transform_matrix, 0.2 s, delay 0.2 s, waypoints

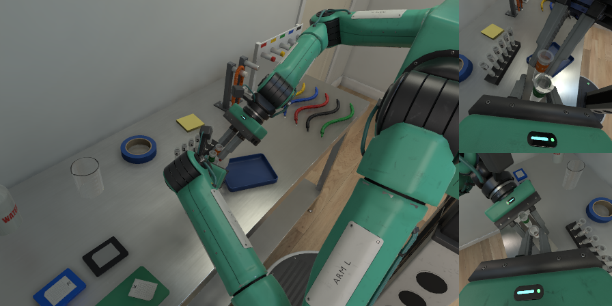R 447 217 178, 22 69 -69, 96 -28 2, 14. L 452 230 123, 22 -75 -63, -97 -23 -7, 40. Camera 80 730 742, 41 -62 -67, -78 -62 10
right matrix: 0.186 0.958 0.216 0.447 0.669 -0.285 0.687 0.217 0.720 0.017 -0.694 0.178; gripper: 0.014
left matrix: 0.088 -0.971 0.221 0.452 -0.627 -0.226 -0.745 0.230 0.774 -0.073 -0.629 0.123; gripper: 0.040

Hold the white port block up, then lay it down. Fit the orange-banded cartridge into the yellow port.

right matrix: 0.190 0.959 0.211 0.446 0.670 -0.284 0.686 0.218 0.718 0.011 -0.696 0.181; gripper: 0.000
left matrix: 0.082 -0.972 0.222 0.453 -0.624 -0.224 -0.749 0.231 0.777 -0.077 -0.624 0.124; gripper: 0.000
